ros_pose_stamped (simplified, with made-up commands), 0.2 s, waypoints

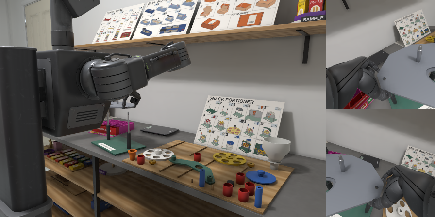R 466 161 237, 6 40 -91, 99 -16 0, 35, tips 10 7 104, 11 72 105, 6 38 53, -9 36 47, -18 35 43. L 500 379 233, -6 -39 -92, -99 15 0, 35, tips 10 -7 105, 10 -72 105, 5 -38 52, -8 -36 46, -19 -35 42. Base. Camera -337 -715 420, 76 63 -16, 64 -77 1
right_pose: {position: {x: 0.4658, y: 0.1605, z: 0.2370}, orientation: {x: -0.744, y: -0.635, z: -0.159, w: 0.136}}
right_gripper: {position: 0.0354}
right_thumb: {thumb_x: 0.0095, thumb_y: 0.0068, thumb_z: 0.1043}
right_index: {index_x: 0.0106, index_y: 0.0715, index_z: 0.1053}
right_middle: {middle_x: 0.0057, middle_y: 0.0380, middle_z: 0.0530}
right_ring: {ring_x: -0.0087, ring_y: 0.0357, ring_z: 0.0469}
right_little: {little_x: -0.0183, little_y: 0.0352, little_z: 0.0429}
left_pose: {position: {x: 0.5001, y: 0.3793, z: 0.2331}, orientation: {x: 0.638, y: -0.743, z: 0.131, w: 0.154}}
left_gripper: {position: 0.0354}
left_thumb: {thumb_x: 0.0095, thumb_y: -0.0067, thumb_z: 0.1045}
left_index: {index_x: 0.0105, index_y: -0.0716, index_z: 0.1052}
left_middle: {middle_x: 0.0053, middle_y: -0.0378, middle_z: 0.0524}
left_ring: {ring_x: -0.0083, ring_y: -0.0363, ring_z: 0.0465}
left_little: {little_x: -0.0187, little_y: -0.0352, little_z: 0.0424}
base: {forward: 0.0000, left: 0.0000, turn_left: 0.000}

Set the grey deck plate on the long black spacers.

right_pose: {position: {x: 0.4629, y: 0.1674, z: 0.2242}, orientation: {x: -0.742, y: -0.635, z: -0.162, w: 0.138}}
right_gripper: {position: 0.0203}
right_thumb: {thumb_x: 0.0175, thumb_y: 0.0208, thumb_z: 0.1043}
right_index: {index_x: 0.0136, index_y: 0.0579, index_z: 0.1046}
right_middle: {middle_x: 0.0057, middle_y: 0.0381, middle_z: 0.0530}
right_ring: {ring_x: -0.0089, ring_y: 0.0358, ring_z: 0.0466}
right_little: {little_x: -0.0180, little_y: 0.0353, little_z: 0.0430}
left_pose: {position: {x: 0.4976, y: 0.3812, z: 0.2208}, orientation: {x: 0.634, y: -0.742, z: 0.138, w: 0.167}}
left_gripper: {position: 0.0204}
left_thumb: {thumb_x: 0.0169, thumb_y: -0.0206, thumb_z: 0.1037}
left_index: {index_x: 0.0137, index_y: -0.0580, index_z: 0.1045}
left_ring: {ring_x: -0.0084, ring_y: -0.0356, ring_z: 0.0470}
left_little: {little_x: -0.0184, little_y: -0.0353, little_z: 0.0424}
